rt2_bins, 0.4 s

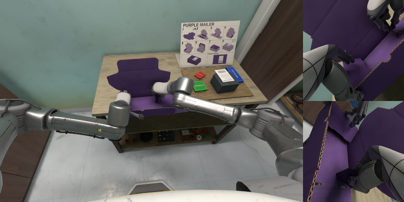R 630 -89 861, 35 0 -94, 42 89 16, 0, tips 18 45 132, 18 57 135, 7 49 68, -11 47 60. L 545 93 895, 23 17 -96, -97 11 -22, 85, tips 12 -10 133, 25 -107 135, 6 -116 137, -12 -76 128. Base. Head -5 52. Camera 125 -7 1476, 61 -6 -79, -9 -100 0

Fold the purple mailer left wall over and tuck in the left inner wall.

0 128 128 128 128 128 128 255 128 128 128 128 128 128 128 128 128 128 128 128 123 135 128 129 132 72 52 128 128 128 128 128 128 128 128 128 128 128 128 128 128 128 128 128
